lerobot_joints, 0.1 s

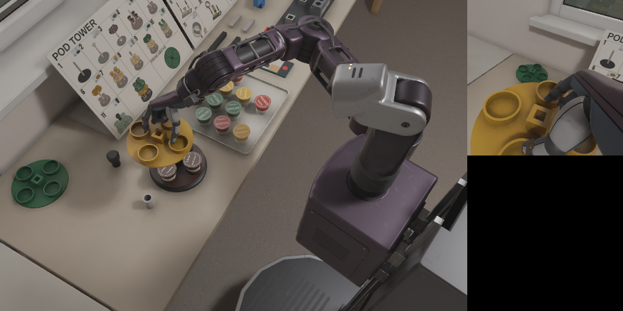R joints 90 31 -80 110 69 -59 78, 490 71 238, -14 48 -87, 96 28 0, 35, tips 12 7 104, 13 72 105, 6 37 52, -8 35 47, -18 35 43. Torso joints 591. Base. Camera -1 396 999, 36 -42 -83, -77 -64 0
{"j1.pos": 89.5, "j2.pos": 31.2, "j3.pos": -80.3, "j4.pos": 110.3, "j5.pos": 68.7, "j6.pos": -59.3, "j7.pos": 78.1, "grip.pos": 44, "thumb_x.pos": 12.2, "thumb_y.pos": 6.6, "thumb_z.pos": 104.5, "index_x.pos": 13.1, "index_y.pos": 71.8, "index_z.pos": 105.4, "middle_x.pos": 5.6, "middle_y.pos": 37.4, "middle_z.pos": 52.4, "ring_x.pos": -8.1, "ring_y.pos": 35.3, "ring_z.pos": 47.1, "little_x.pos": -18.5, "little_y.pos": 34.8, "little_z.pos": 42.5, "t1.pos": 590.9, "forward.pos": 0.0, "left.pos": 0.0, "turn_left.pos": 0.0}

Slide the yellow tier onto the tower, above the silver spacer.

{"j1.pos": 88.8, "j2.pos": 37.0, "j3.pos": -78.9, "j4.pos": 106.7, "j5.pos": 75.7, "j6.pos": -57.0, "j7.pos": 66.0, "grip.pos": 25, "thumb_x.pos": 14.1, "thumb_y.pos": 28.3, "thumb_z.pos": 101.6, "index_x.pos": 14.7, "index_y.pos": 51.4, "index_z.pos": 103.4, "middle_x.pos": 5.6, "middle_y.pos": 37.5, "middle_z.pos": 52.3, "ring_x.pos": -8.2, "ring_y.pos": 35.4, "ring_z.pos": 47.0, "little_x.pos": -18.3, "little_y.pos": 34.8, "little_z.pos": 42.4, "t1.pos": 591.2, "forward.pos": -0.1, "left.pos": 0.2, "turn_left.pos": 0.0}
